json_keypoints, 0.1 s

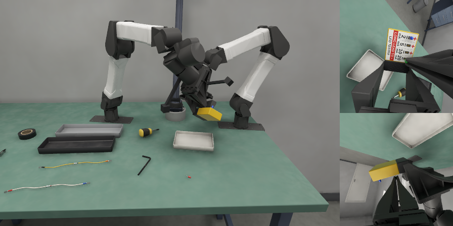R 271 114 181, -35 66 -67, -72 -65 -26, 4. L 255 109 141, 67 -20 -71, 33 -78 53, 55. Camera 951 73 450, -91 -10 -41, -11 99 0
{"right": {"points": [312.3, 35.7, 261.8, 279.4, 122.2, 184.5, 261.9, 106.6, 178.2]}, "left": {"points": [174.5, 133.3, 226.6, 267.4, 79.6, 161.2, 243.2, 137.8, 121.5]}}

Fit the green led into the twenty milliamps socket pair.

{"right": {"points": [311.9, 35.3, 259.4, 277.8, 120.7, 181.7, 263.3, 107.9, 176.6]}, "left": {"points": [174.4, 133.5, 225.8, 265.0, 83.7, 157.0, 243.9, 134.3, 122.8]}}
